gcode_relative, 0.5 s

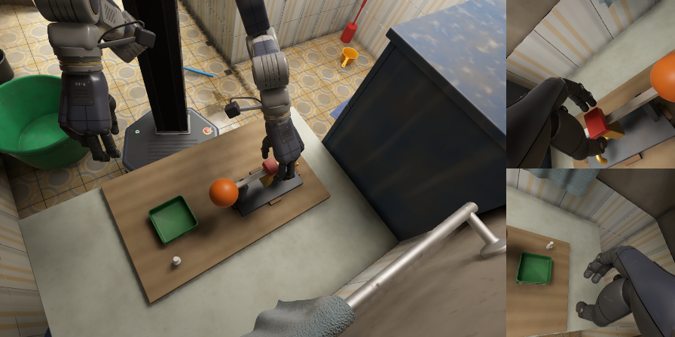R 492 -25 294, 0 0 -100, 100 0 0, 38, tips 15 21 124, 24 73 125, 6 73 125, -10 40 66, -21 39 60. L 496 319 173, -1 0 -100, -91 -42 1, 50, tips 15 -15 124, 24 -79 126, 6 -79 125, -10 -41 67, -21 -39 60. Base. Camera 805 140 783, -44 18 -88, 11 98 15

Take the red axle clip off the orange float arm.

T2 G91 G1 X-0.1 Y0.2 Z-3.4 A0.0 B0.0 C0.0 S32.3
T2 M100 (thumb) 0.1 -5.1 0.0
T2 M100 (index) 0.0 8.8 0.1
T2 M100 (middle) 0.1 7.4 0.1
